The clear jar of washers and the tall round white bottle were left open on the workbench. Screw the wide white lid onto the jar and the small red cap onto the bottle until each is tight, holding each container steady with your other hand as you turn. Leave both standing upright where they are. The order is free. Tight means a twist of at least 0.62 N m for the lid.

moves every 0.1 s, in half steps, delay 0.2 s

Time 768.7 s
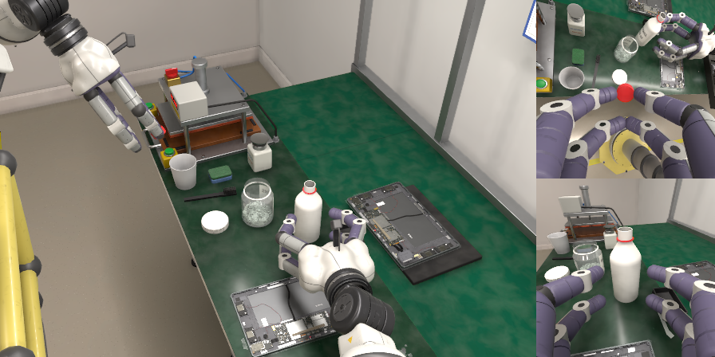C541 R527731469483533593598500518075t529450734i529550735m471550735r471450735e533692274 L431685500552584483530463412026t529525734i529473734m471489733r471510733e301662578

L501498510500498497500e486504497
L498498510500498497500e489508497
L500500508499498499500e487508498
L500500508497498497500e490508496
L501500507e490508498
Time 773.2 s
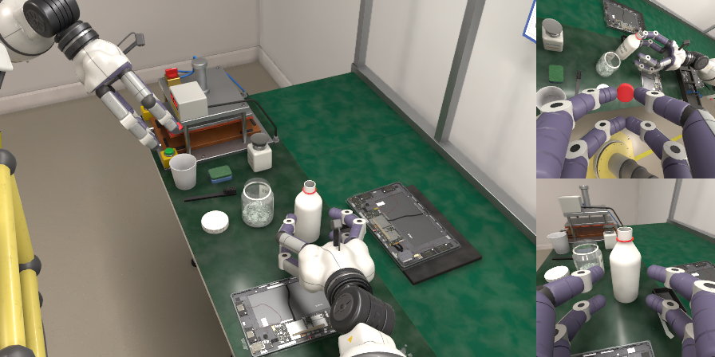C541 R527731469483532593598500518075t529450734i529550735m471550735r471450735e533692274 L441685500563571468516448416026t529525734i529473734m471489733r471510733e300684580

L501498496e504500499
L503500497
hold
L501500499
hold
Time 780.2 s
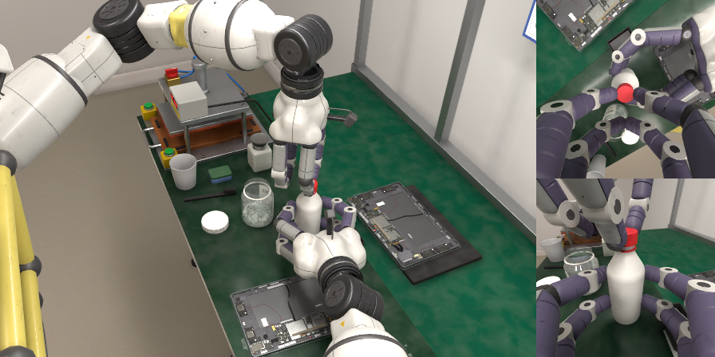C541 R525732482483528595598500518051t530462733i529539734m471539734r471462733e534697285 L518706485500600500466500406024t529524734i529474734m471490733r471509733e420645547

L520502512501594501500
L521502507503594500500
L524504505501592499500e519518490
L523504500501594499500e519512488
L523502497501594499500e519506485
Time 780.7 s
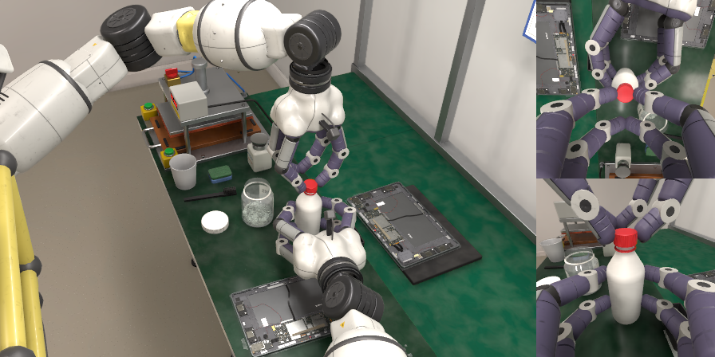C541 R525732481483527595598500518051t530462733i529539733m471539734r471462733e534698285 L522706489500600499406499467024t529524734i529474734m471490733r471509733e423651546

L523502492501594499500
L521502488501592499500
L520502483501596499500e521508482
L517502480501598499500e519504482
Rt500525492m500458483r500539485 L514502478501598499500e517506483
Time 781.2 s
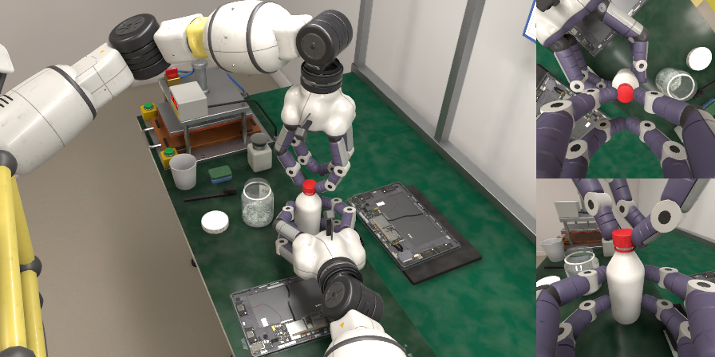C541 R525732481483527595598499518051t529462733i529538733m471539734r471462733e534698285 L528706489500600499414500550024t529524734i529474734m471490733r471509733e428655543

L512502475501598499500e516510485
L507502473500598497500e514510489
L502502473500598497500e510510493
L497502475500600497500e509506494
L492502474500600500500e507512496
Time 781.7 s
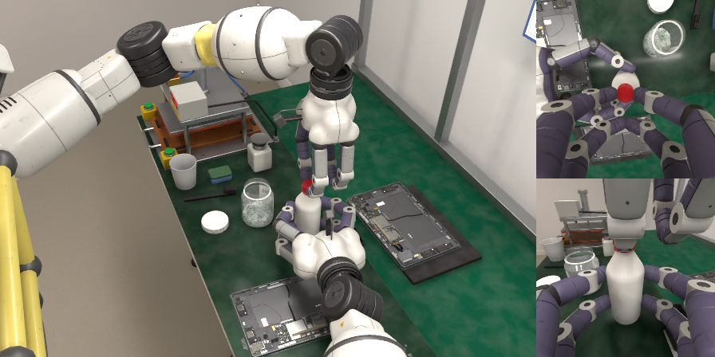C541 R525732481483528595598499518051t529461733i529538733m471539734r471462733e534697285 L531706484499600500487500599024t529524734i529474734m471490733r471509733e433657538

L489502474500598500500e499492499
L485502479500594500500e480452503
L482502481499590501500e479462507
L482502487497584500500e486488511
L483502494497574500500
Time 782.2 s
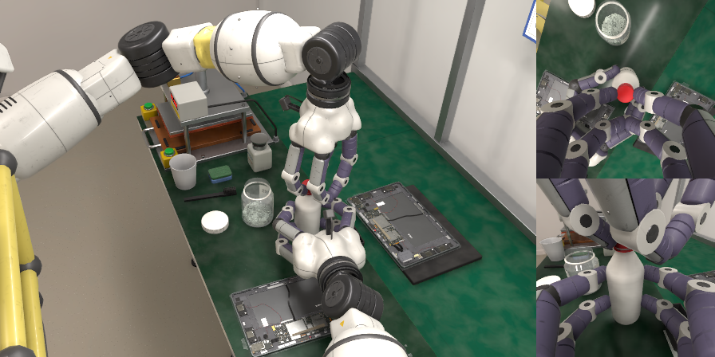C541 R525733482483528594598499518051t529461733i529538733m471538734r471462733e534697285 L530707478500600501571499570024t529524734i529474734m471490733r471509733e433654537

L483502494497564500500
L487502496499552501500
L490502498499540501500
L492502500499530501500
L493502501499520501500e497498503
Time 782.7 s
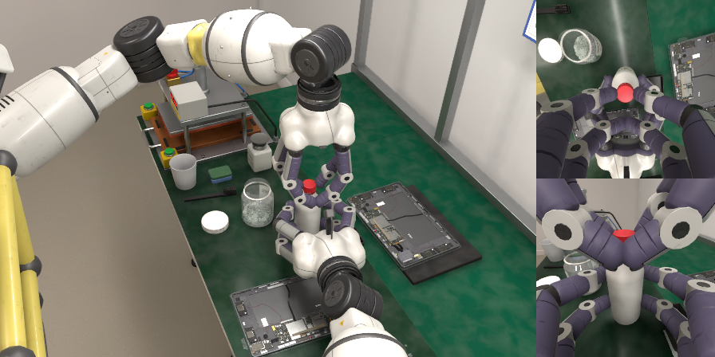C541 R525733482483528594598500518051t530461734i529538733m471538733r471462733e534696285 L525707476501600500599499512024t531524734i529474734m471490733r471509733e431654540

Rt500527491i500461485m500460484 L497502500500512503500t499484494i500524491m500522490r500478490
Lt500498499i500503499m500502499r500498499
L500502500500504500500t500502500i500498500m500498500r500502500
Lt499504500i500496500m500496500r500503500
Lt499508500i500491500m500487500r500513500
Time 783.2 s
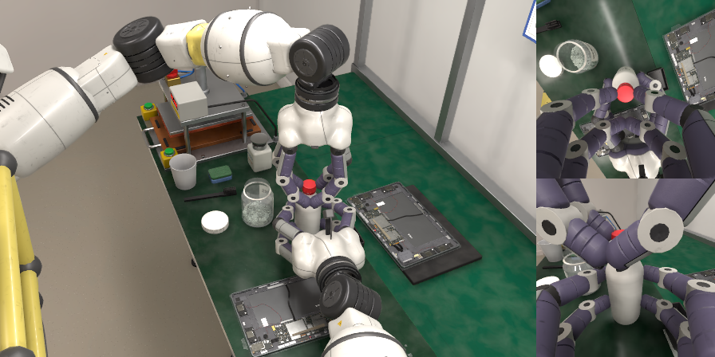C541 R525733482484528595599500517051t530461734i529537733m471538733r471461733e534694285 L524706476500600500600500496026t532525734i529474734m471490733r471510733e431654540

L500502500t498513500i500487500m500480501r500520501
Lt499508500i500493500m500482501r500519501
Lt499500500i500501500
L501500499500494500500
L506500497500482500500m500498500r500502500e503492494
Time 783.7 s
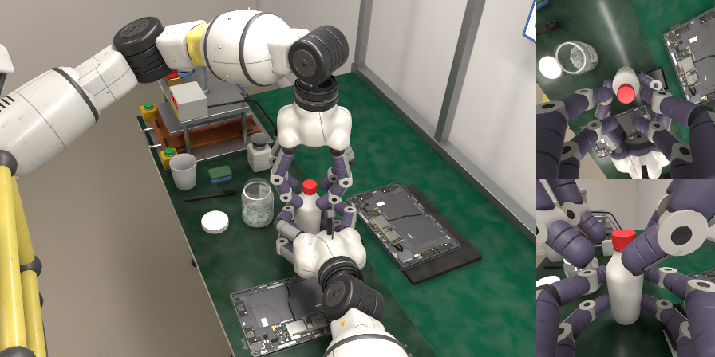C541 R525733482483528594598500518051t530461734i529537733m471538733r471462733e534697285 L524707476500600500600500494051t530538734i529462734m471471734r471529734e430655540

L509502497500472500500e496472493
L507502499500470500500e493466493
L504502501500476500500
L504502501499488499500
hold
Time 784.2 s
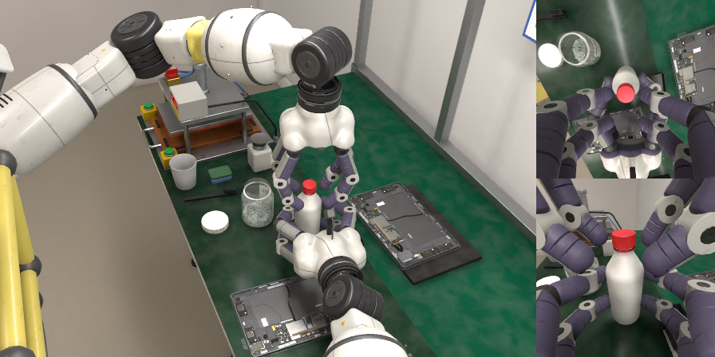C541 R525733482483528594598500518051t530461734i529537733m471538733r471462733e534697285 L525707476500600500599500512043t530534734i529466734m471466734r471534734e430650539

L500500500500500500500
hold
hold
L501500499t500498500i500502500m500502500r500497500
L504500496t500492498i500511497m500511497r500488497
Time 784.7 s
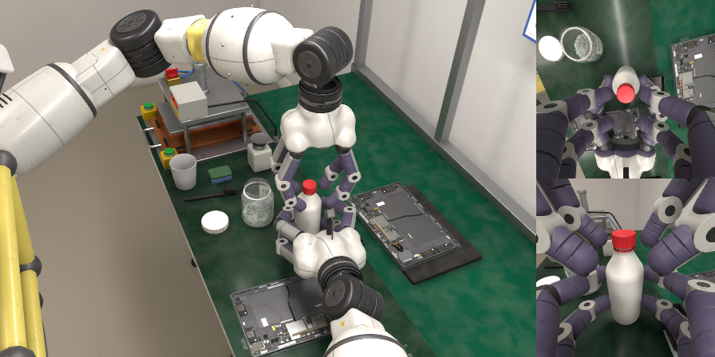C541 R525733482483528594598500518051t530461734i529537733m471538733r471462733e534697285 L526708476500600500598500517043t530534734i529466734m471466734r471534734e430650539

Lt500495500i500504500m500504500r500495500
Lt500496501i500502501m500503501r500497501
Lt500498502i500496502m500501502r500499502
Lt500496501m500504501r500496501
Lt500494500m500505500r500495500
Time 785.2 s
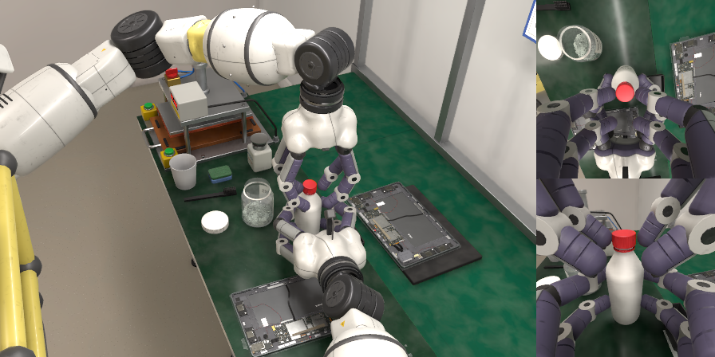C541 R525733482483528594598500518051t530461734i529538733m471538733r471462733e534697285 L526708475500600500599500517032t530528734i529470734m471472734r471527734e431650538

Lt500493500m500506500r500494500
Lt500499499m500506500r500494500
Lm500505500r500494500
Lm500506500r500494500
Lm500506500r500494500
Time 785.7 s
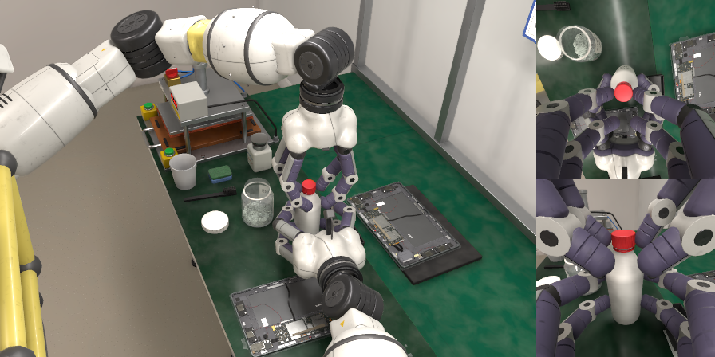C541 R525733482483528594598500518051t530461734i529537733m471538733r471462733e534697285 L527707475500600500599500517029t530523736i529468735m471479735r471520735e430650538

Lm500506500r500494500
Lm500506500r500494500
Lm500506500
Lt500488496i500516495m500515493r500485493
Lt500478491i500532488m500529484r500470484
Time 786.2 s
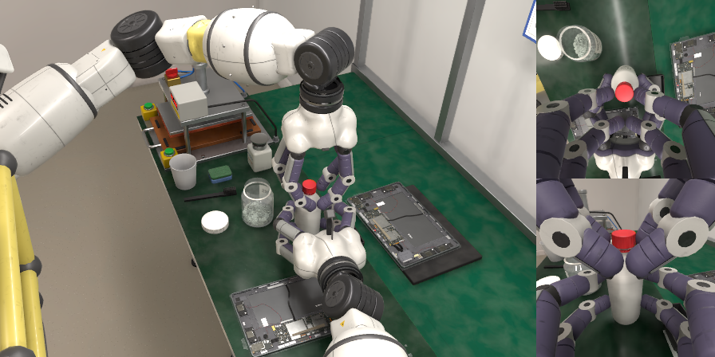C541 R525733482483528594598500518051t530461734i529537733m471538733r471462733e534697285 L526708475500600500599500517031t530525735i529468735m471487735r471512735e430650538

Lt500471486i500541481m500539476r500460475
Li500539482
Lt500471487i500540482m500539478r500460477
L497498500500506500500
L494498500500516500500
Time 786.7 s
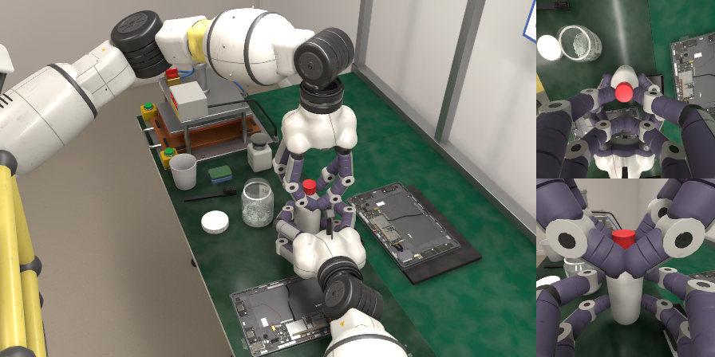C541 R525733482483528594598500518051t530461734i529537733m471538733r471462733e534697285 L526708475500600500599500517024t530522734i529472733m471490733r471509734e430650538

L493498498500524500500e497498503
L492498500500530500500
L490498501501536501500
L490500501501536501500
L491498503500532500500
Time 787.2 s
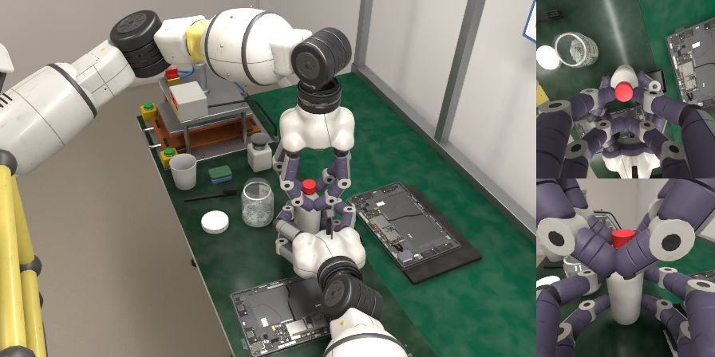C541 R525732482483528595598500518051t530461734i529537733m471538733r471461733e534696285 L525708475500600500600500501023t531521734i529472733m471490733r471509734e430651539

L493498504500528500500
L494498506501520501500e496494501
L497498503501514501500
hold
Rm500461485r500541484
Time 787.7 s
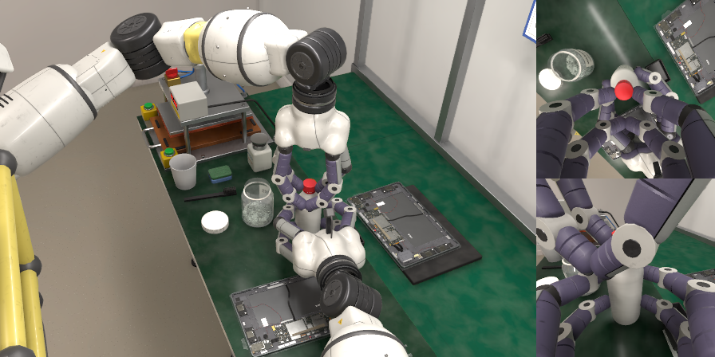C541 R525733482484529594599500516051t530461734i529537733m471538733r471461733e534693286 L523708475500600500597500476023t531521734i529473733m471490733r471509734e429652541

hold
hold
Lt499485494i501521492m500520490r500479490
L499500504t500501500i500501500m500501500r500499500
Lt500502500i500498500m500498500r500502500
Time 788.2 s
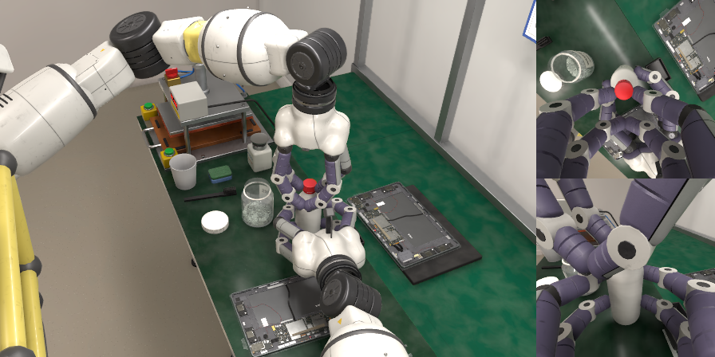C541 R525732482484529594599500516051t530461734i529537733m471538733r471461733e534692286 L523708475500600500596500473023t531521734i529473733m471490733r471509734e429652541

Lt500503500i500496500m500497500r500504500
Lt499509500i500489500m500485500r500515500
L501500501t498516499i500483500m500478500r500523500
Lt498512500i500489501
Lt499502500i500499500m500489500
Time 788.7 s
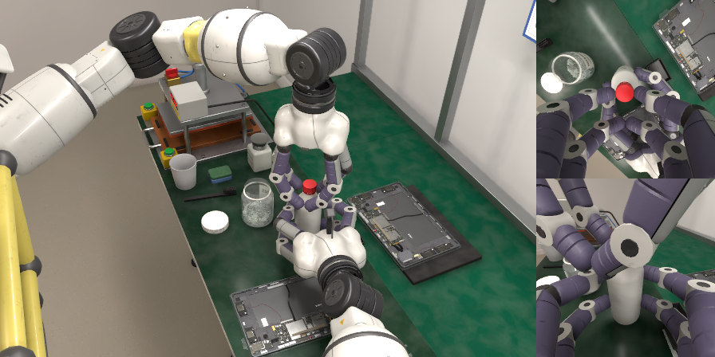C541 R525733482483529594598500518051t530461734i529537733m471538733r471462733e534695285 L523708475500600500596500472034t531527734i529468734m471485734r471515734e429652541

Li500507500
Li500507500
Lm500499500r500501500
hold
hold
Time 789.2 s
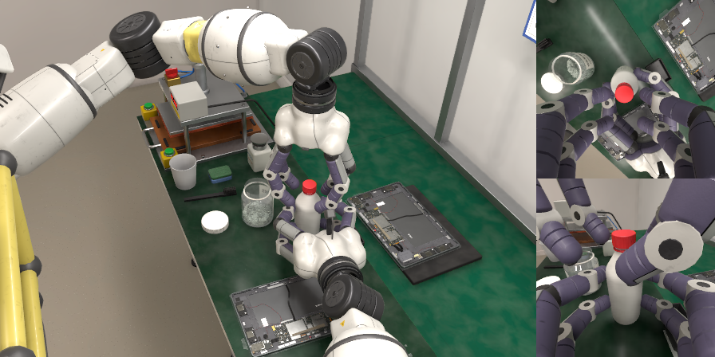C541 R525733482483528594598500518051t530461734i529537733m471538733r471462733e534697285 L523708476500600500596500472047t530536734i529463734m471466734r471535734e429652541

hold
Rt500514496i500480494m500479494r500521494
Rt501500500i500499500m500499500r500501500
Rt500498500i500502500m500502500r500498500
Rt500496500i500503500m500503500r500497500
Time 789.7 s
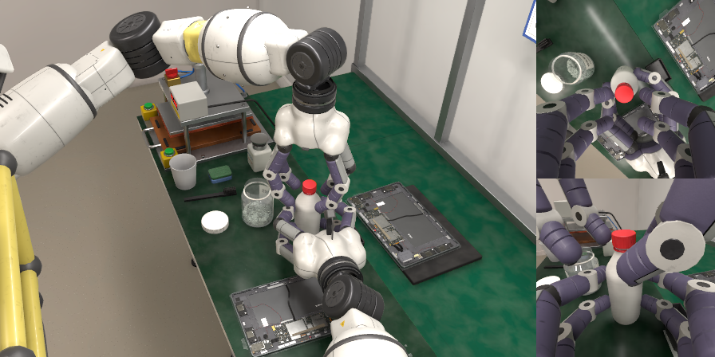C541 R525733482483528594598500518051t530461734i529538733m471538733r471461733e534697285 L523708476500600500596500472046t530535734i529464734m471465734r471535734e429652541

Rt499491500i500509500m500509500r500491500
Rt499490500i500511500m500511500r500490500
Rt500493500i500508500m500508500
Rt500498500r500497500
R500500497t500493501i500508501m500508501r500492501 L500494500t500511500i500490500m500489500r500511500
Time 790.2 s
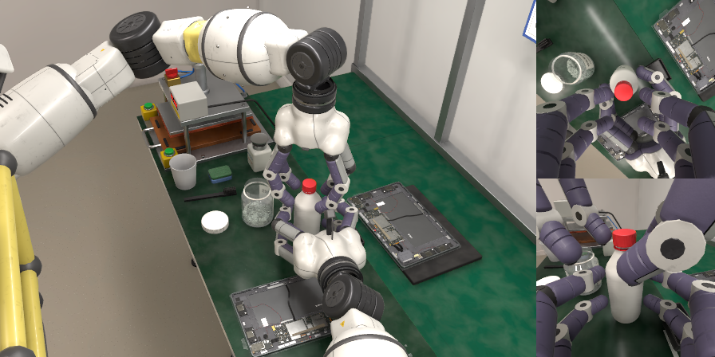C541 R525733482483528594598500518071t529451734i529548734m471548734r471452734e534697285 L523708475500600500596500472046t530535734i529464734m471465734r471535734e429652541

R502498493 L500484500500498500500
R503498483t500494500 L493466501500490500500
R505496473i500503500 L482450504500474500500r500503500
R506496463500502500500 L466450508500454500500e473468512
R506494458 L448466512500436500500e460468525
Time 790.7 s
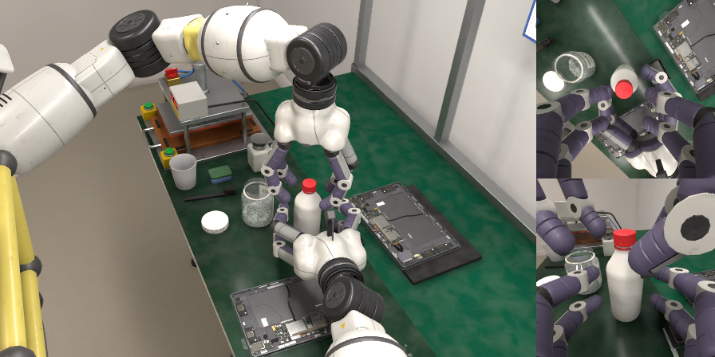C541 R525732480483528594598500518090t529442735i529558735m471558735r471442735e533697283 L523704476500600500597500475065t530546734i529455734m471455734r471545734e429650540

R501496458503504500500 L435486513500428500500e451478536
R492500460503508500500 L429500516499424501500e446484542
R479500467503510500500 L425510515499428504500e447490540
R471498476501510501500 L426516516499430504500e449494539
R466500474501510501500e493380507 L429522516497430503500e446498539
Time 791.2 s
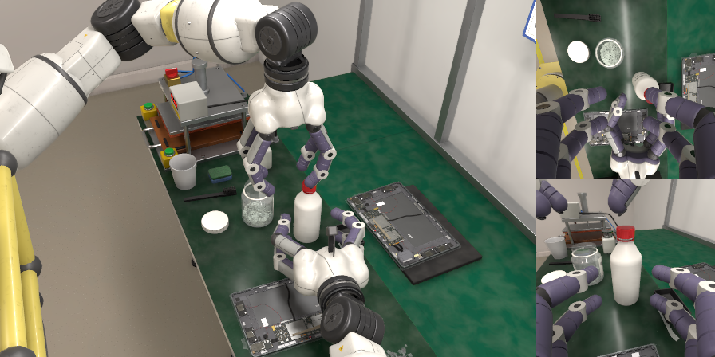C541 R526732469487526596599500513092t529441735i529559735m471558735r471442735e532692272 L509697479502600501595498533066t530546734i529454734m471454734r471546734e417643548

R464500474500508500500e490392510 L428526517497428503500e444498537
R464502474499506499500e489412508 L430530517499428504500e446500536
R464498474499504499500 L436532518497428506500e447498532
R459498473497504500500 L438540519497424506500e449502530
R459500473499504501500 L442542520497422503500e447504529
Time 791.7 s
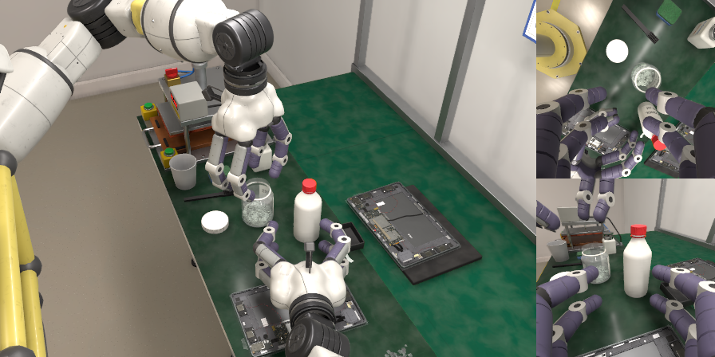C541 R518731462496523597600500504092t529441735i529559735m471558735r471442735e530666272 L490703483502600501554498584066t530546734i529454734m471454734r471546734e402641559

R461500474500504500500 L447544518499424501500e450504526
R462500473500504500500 L450550521499424504500e454508525
R462498475500506500500 L456552521497426503500e456510523
R462500475500506500500 L462558521497428503500e462514521
R463500480501506499500 L467560518500438503500
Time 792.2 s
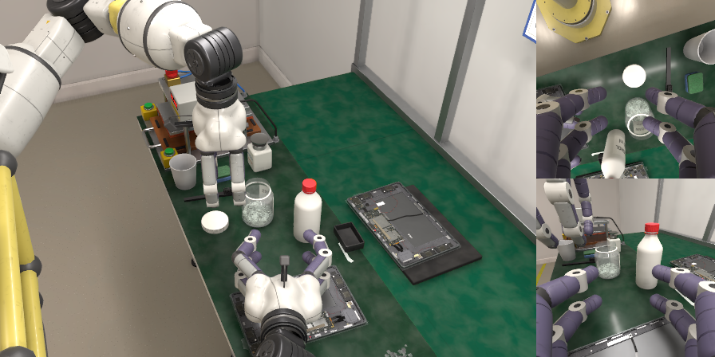C541 R508731454501522598600500498092t529441735i529559735m471558735r471442735e527653273 L475714488501600501484499599066t530546734i529454734m471454734r471546734e388642567

R471502481500504500500 L477556514500452503500
R478502488500504500500 L487546510499470501500
R485502493 L493534504499484501500
R492500497 L497520503
hold
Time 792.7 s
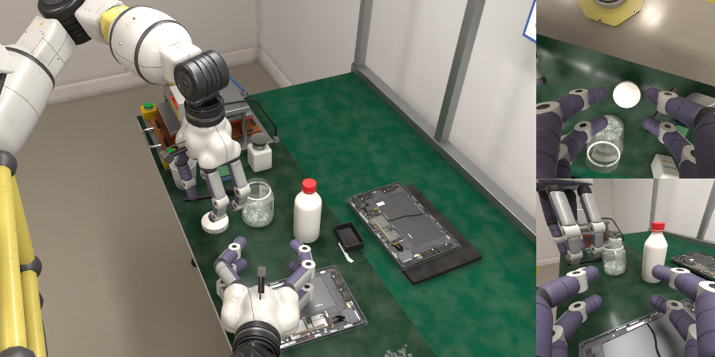C541 R500731448508521597600500492092t529441735i529559735m471558735r471442735e525646275 L468729492500600500437500578066t530546734i529454734m471454734r471546734e380646572

hold
R501500501500500500500
hold
R500500500
L500504500
L500512500
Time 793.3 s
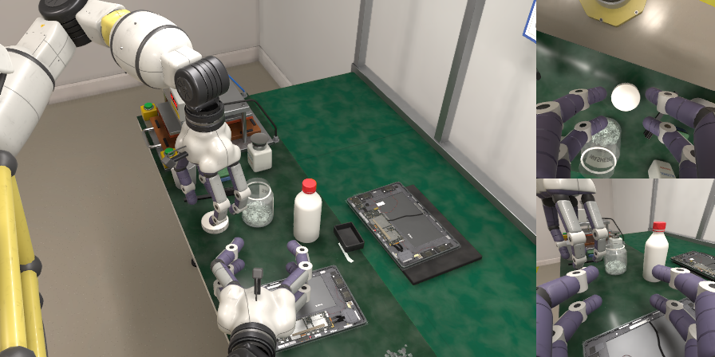C541 R499731448508521597600500492092t529441735i529559735m471558735r471442735e525646275 L467731493500600500436500577066t530546734i529454734m471454734r471546734e380648572

L501522501e501504501
L501534501e503510503
L503540500e501510504
L501542501e500514506
L501534501t500496500i500504500m500504500r500495500
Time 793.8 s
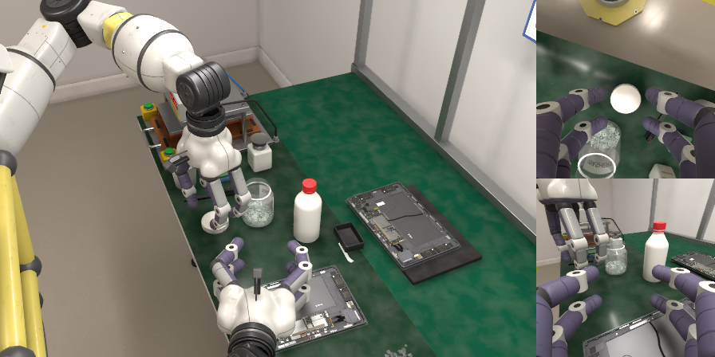C541 R499731448508521597600500492092t529441735i529559735m471558735r471442735e525646275 L467736493499600500436500577066t530546734i529454734m471454734r471546734e381649572

L500528500
L500522500t500496500i500504500m500504500r500495500
L500514500t500496500i500504500m500504500r500496500
L500506500t500499500i500502500m500502500
L500502500t500496500i500506499m500507499r500493499
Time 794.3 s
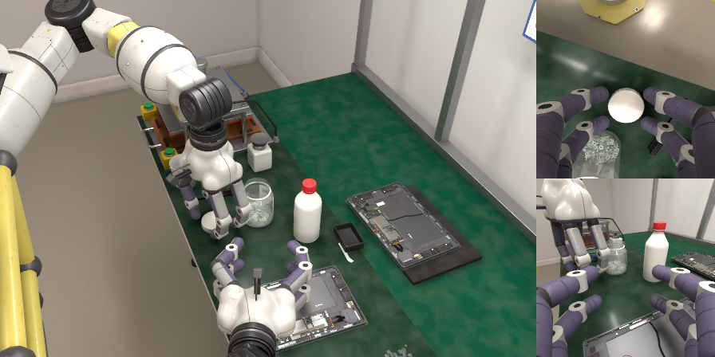C541 R499731448508521597600500492092t529441735i529559735m471558735r471442735e525646275 L468745493499600500436500577059t530542734i529458734m471458734r471541734e382652573

Lt500493499i500511498m500511498r500489498
Lt500494499i500509498m500509498
Lt500494498i500509498m500509498r500491498
Lt500495499i500508498r500491498
hold
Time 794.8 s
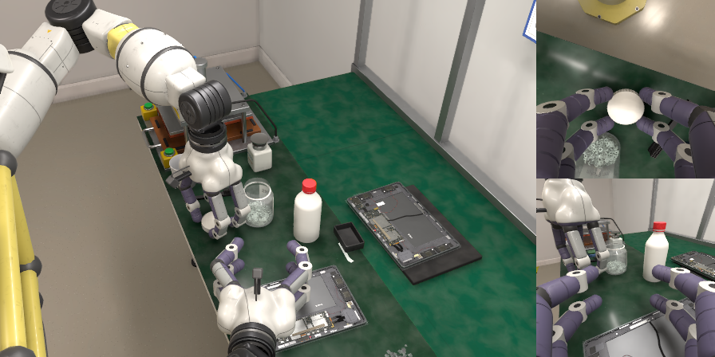C541 R499731448508521597600500492092t529441735i529559735m471558735r471442735e525646275 L468745493500600500436500577044t530535734i529466733m471467733r471533733e382653573

hold
Li500508498
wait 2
R497500503500502500500 L500490500500498500500
R496500507500504500500 L497478500500496500500
R491500517500506500500 L493460498500484500500
R488502525500510500500 L486446494500470500500
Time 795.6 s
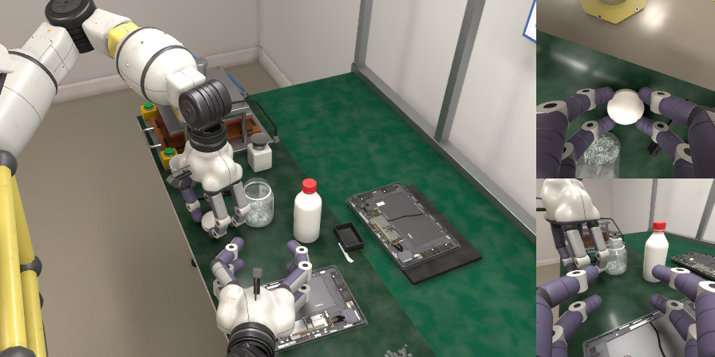C541 R499731448509521597600500491092t529441735i529559735m471558735r471442735e525646276 L468744493500600500435500576042t530534733i529467733m471468733r471532734e382653573

R487504532500514500500 L482438493500450500500e480462494
R485504534497516500500 L477440491500434500500e477456491
R487506535497518500500 L482444493500420500500e480456488
R487506535499518499500 L489452494500418500500e487460487
R485508537500516500500 L503456497499418501500e495462486
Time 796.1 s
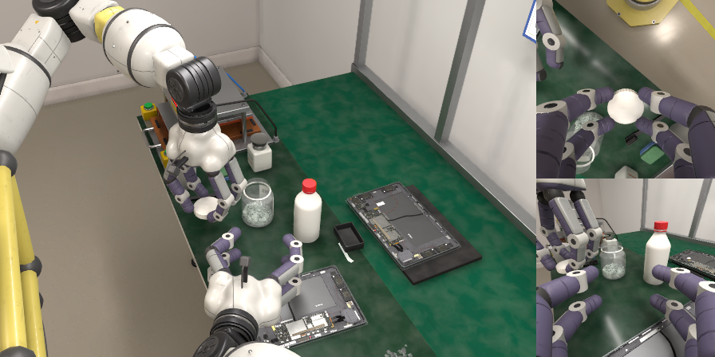C541 R497732456519522596598500481092t529441735i529559735m471558735r471442735e525641292 L463729491501600500409501542041t530534733i529467733m471469733r471532733e377645572

R483508537500516500500 L516456502499418501500e502460482
R481508535500516500500 L531456506499420501500e512462478
R480508537499516499500 L544458510499424501500e517462475
R480508537499516499500 L551462512500426500500
R478506538500516500500 L555464513501426499500
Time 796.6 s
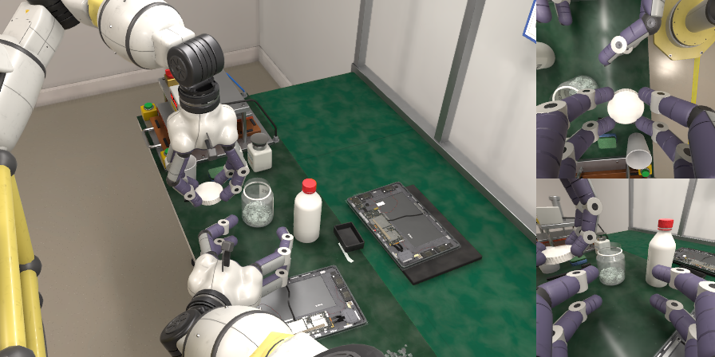C541 R493734465532522592594500467092t529441735i529559735m471558735r471442735e522639315 L467717492500600500406500467041t530534733i529467733m471469733r471532733e376634568

R478506538500514500500 L556470515501424499500e523466472
R481506538500514500500 L556476515501424499500e520464469
R481506538500514500500 L551480515503424497500e517468472
R480506539500514500500 L551482515501420496500e516470473
R484506541500512500500 L548484515501418496500e513468473
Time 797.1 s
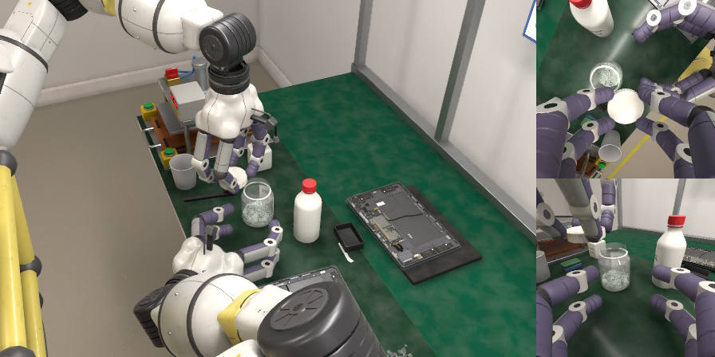C541 R489735475545523587589500454092t529441735i529559735m471558735r471442735e517640337 L481709495498600499450498413041t530534733i529467733m471469733r471532733e383625560

R487508541500510500500 L541488513503422497500e513470473
R494508537500508500500 L534492512503430497500e510474476
R501504530500506500500 L525496509503444497500e504480482
R503502523 L517498506501460496500
R504502513 L511498503501476496500r500492497
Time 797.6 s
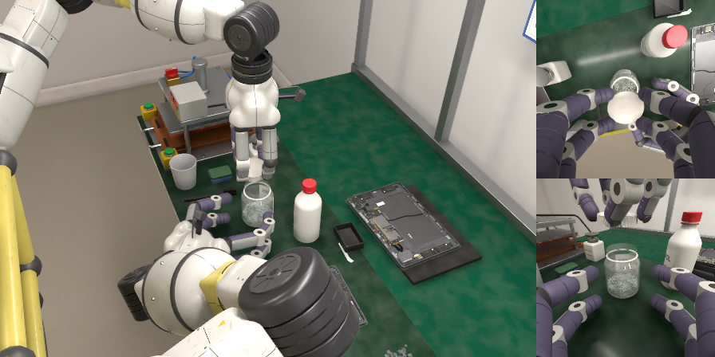C541 R486737485554523581584500445092t529441735i529559735m471558735r471442735e511645354 L492706498499600499519500402041t530534733i529467733m471469733r471532733e388617552

R503500506 L504498501501490499500
hold
hold
hold
R504502504501500499500
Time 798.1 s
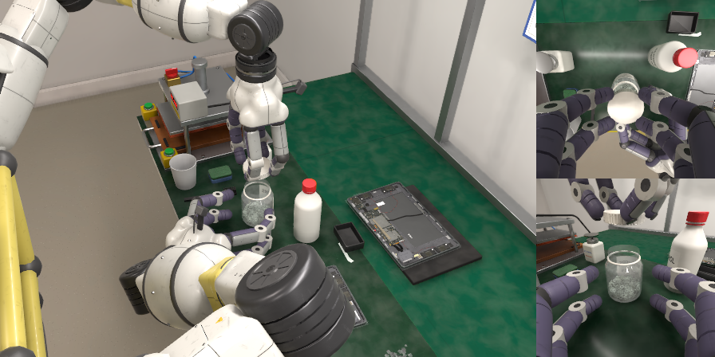C541 R487737487554523581583500445092t529441735i529559735m471558735r471442735e510646356 L495705499499600500535500406041t530534733i529467733m471468733r471532733e389615550

R508502511
R512504521501500499500
R515504527504500499500
R519506529504500499500
R519506529504500499500
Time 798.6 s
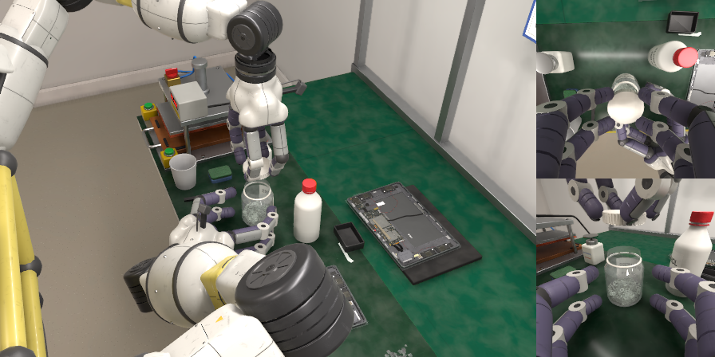C541 R489738490554521581583500445092t529441735i529559735m471558735r471442735e510647357 L494705499500600500535500406041t530534733i529467733m471468733r471532733e389615550

R517502526503500497500
R511502520503498497500m500499500r500501500
R507502513t500505499i500493499m500493499r500507499
R504504507t500503500i500497500m500498500r500502500
Rt500506500i500491499m500491499r500509499
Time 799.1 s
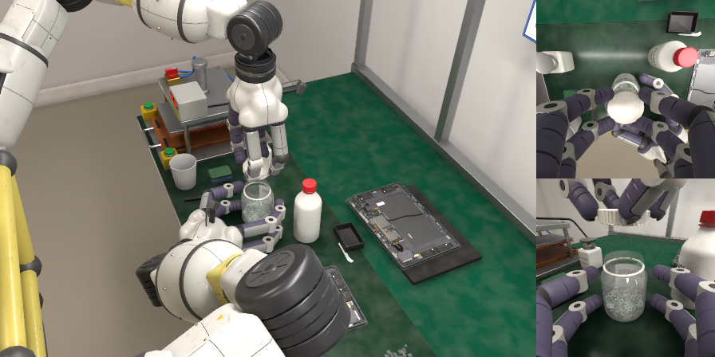C541 R493739497555518582583500445092t529441734i529559735m471558735r471442735e509650360 L494705499500600500535500406041t530534733i529467733m471468733r471532733e389615550

R501500501t500499500i500501500m500502500r500498500
Rt500505500i500495500m500495500r500505500
Ri500496500m500496500r500499500
hold
Rt500504500i500500501m500495500
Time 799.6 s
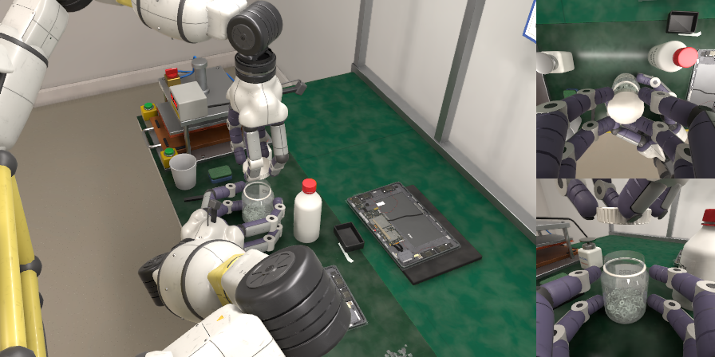C541 R494739498554518582583500445079t529447734i529552734m471552734r471448734e509651360 L494705499500600500534500406041t530534733i529467733m471468733r471532733e389615550

Rt500499500m500495500
Rt500504499i500493499m500493499r500507499
Rt500516496i500476494m500477494r500524495
Rt500528492i500461488m500463488r500539489
Rt500531492i500458487m500458486r500543487
